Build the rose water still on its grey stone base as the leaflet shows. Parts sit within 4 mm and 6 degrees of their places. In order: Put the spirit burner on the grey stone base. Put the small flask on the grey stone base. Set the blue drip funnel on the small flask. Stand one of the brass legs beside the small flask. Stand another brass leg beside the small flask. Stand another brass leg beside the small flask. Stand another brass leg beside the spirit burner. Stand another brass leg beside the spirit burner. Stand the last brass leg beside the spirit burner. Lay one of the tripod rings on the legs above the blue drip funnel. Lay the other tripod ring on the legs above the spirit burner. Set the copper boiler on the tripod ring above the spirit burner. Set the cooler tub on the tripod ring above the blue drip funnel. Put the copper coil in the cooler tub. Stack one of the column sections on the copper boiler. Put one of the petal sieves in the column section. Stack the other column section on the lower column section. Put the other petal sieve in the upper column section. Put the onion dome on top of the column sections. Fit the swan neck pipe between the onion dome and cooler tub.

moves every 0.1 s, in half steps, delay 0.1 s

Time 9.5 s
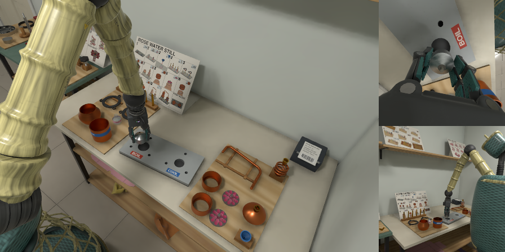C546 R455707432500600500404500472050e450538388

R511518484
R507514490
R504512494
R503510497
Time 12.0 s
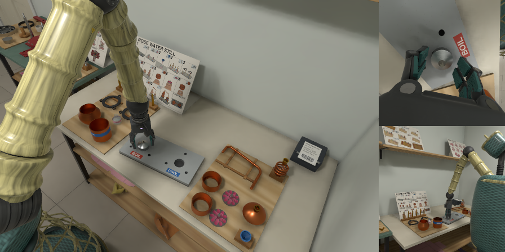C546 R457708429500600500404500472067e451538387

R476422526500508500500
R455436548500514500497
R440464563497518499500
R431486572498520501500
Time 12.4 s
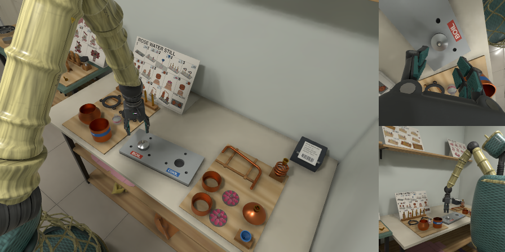C546 R447694440501600500401501483064e441531383

R428500575500520500500
R429502577501520502500
R428500575501520502500
R430500574500520500500
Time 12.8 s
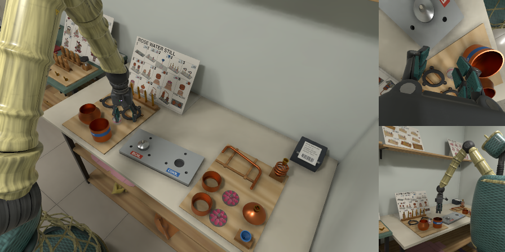C546 R433694455500600500400500497064e427534393

R434502568500520500497
R440504561503518501500
R455514546503512501500
R472526530501508502500
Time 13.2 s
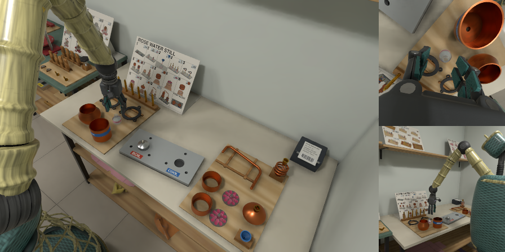C546 R420695468501600500401501510061e415538402

R487528515
R495522504
hold
R501502497
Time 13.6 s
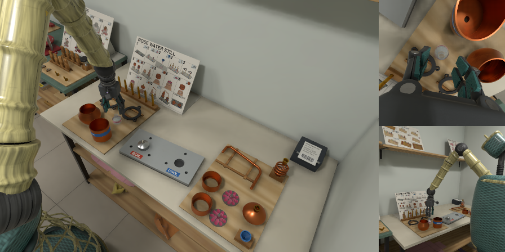C546 R418700470500600500401500512061e415542406

hold
hold
hold
R500514500499500498491
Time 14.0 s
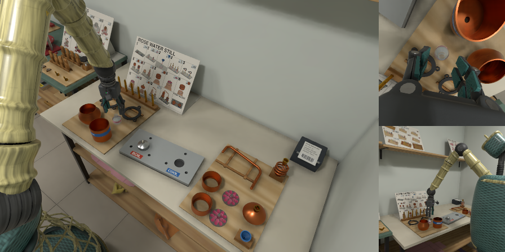C546 R419700470500600500401500512061e415542406

R502528499499500498484
R503536501
R502536499
R499528498
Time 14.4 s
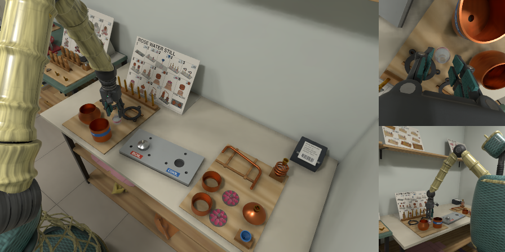C546 R419708470501600499401501512045e415546410

R500518500
R500510500
hold
hold
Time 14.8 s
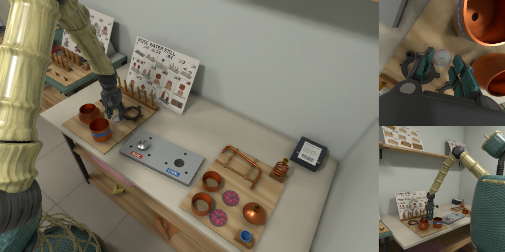C546 R419710470501600500401501512045e415548412

R500498500500500500463
hold
hold
hold
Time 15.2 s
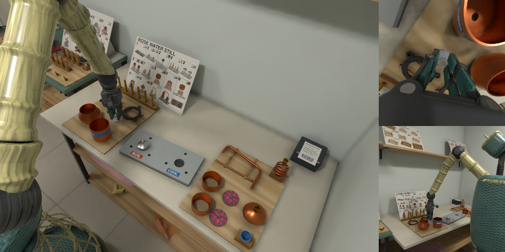C546 R419710470501600500401501512017e415548412

hold
hold
R500482500
R503460497
R513436490
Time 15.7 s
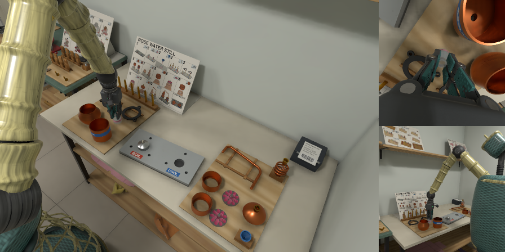C546 R419706469501600500401501512016e415545409

R524424481e527448442
R546434465501498502500e543452440
R567454449e551460443
R579476441500498500500e557472451
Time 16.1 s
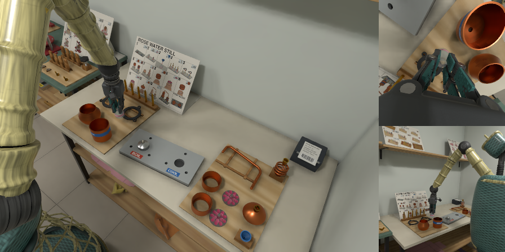C546 R429692462500600501401500511016e423535396

R582492438499496498500
R581500436
R582500438500498500500
R584498437500496500500
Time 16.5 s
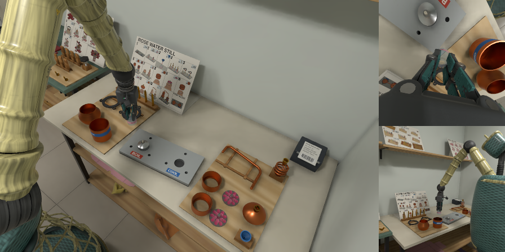C546 R447691448500600501400500509016e437531386

R583500435
R581500436497498499500
R582500438499496498500
R584500437
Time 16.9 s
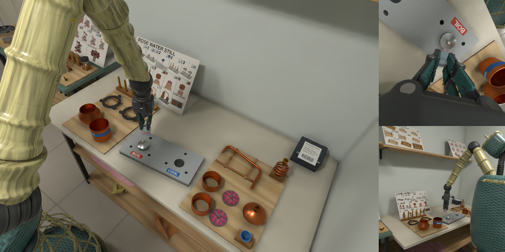C546 R466691434500600501400500506016e450530376

R583500435499498498500
R583500435
R580500439499496498500
R575506443
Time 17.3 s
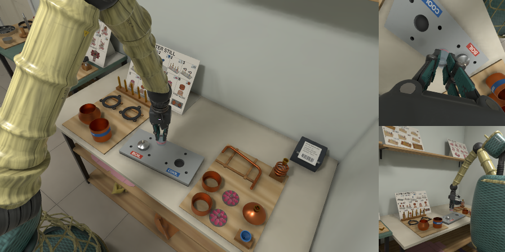C546 R484691419500600501400500504016e462530364

R566514451500498500500
R547528467
R524538481
R508534494
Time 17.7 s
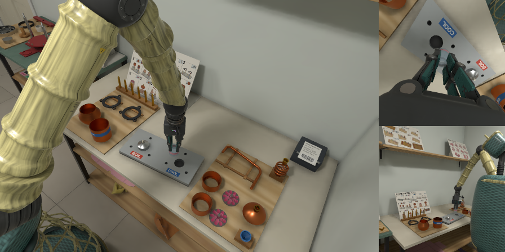C546 R495697411499600501400499503016e471534360

R502522499499498498500
R499510498
hold
hold
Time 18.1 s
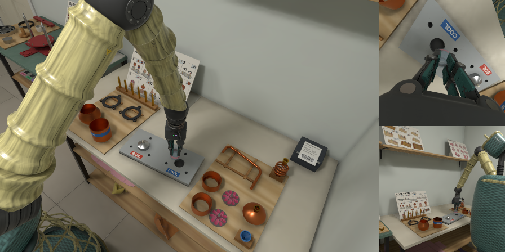C546 R495701411500600501400500502016e472536362

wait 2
R504502498
R509506492
R512510488
R514512487
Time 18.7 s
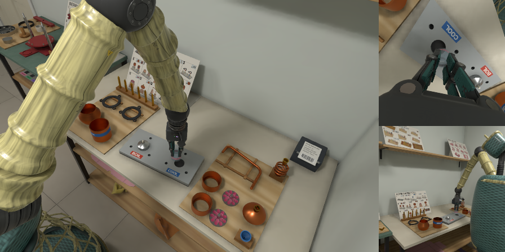C546 R497702409500600501400500502016e474537362

R512512488
R510512489
R509510492
R507508495
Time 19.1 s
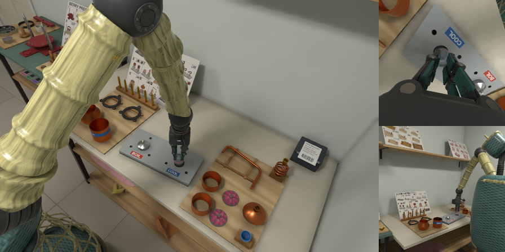C546 R500705407500600501400500502016e477539361

R502508499
R500510500
R500512500
R500514500
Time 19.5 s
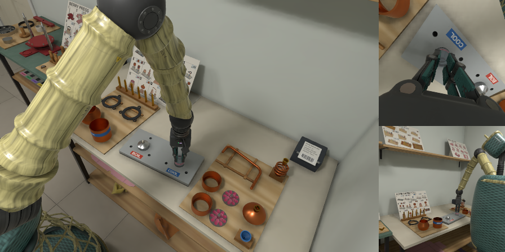C546 R500707407500600501400500502016e477541363

R498512501
R498510501
R499508498
R499504498
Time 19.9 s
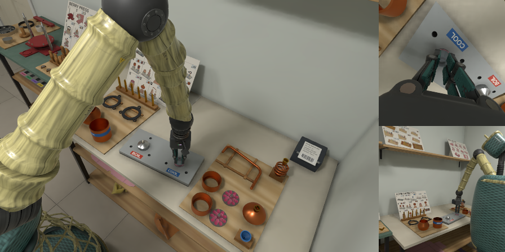C546 R500710407500600501400500502016e478542365

R500502500
hold
hold
R500502500500500500517
hold
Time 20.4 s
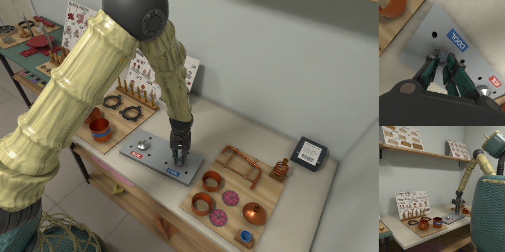C546 R500710407500600500400500502017e478542365

hold
R498498501
hold
hold
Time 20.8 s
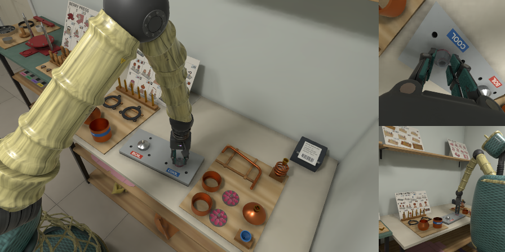C546 R500710407500600501400500502034e478543365

hold
R500482500
R501460497500502500500
R508438488500508500500
